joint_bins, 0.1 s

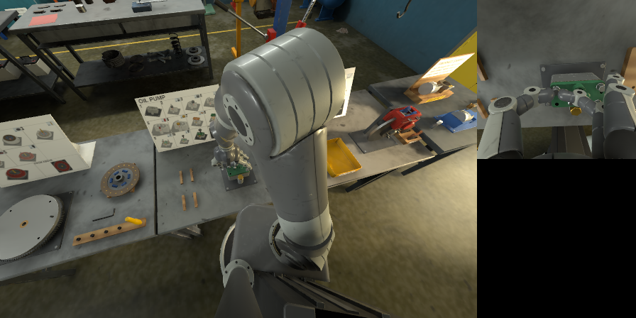R joints -62 21 -23 129 5 37 91, 366 266 84, 0 0 -100, 30 -95 0, 5, tips 0 -16 158, 30 102 174, 0 13 161, -30 105 171. Torso joints 759. Base. Head 8 60. Camera 7 166 792, 50 7 -87, 14 -99 0

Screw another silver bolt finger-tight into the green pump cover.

128 128 128 128 128 128 128 0 128 127 128 128 127 129 128 130 129 128 130 127 128 128 128 128 128 128
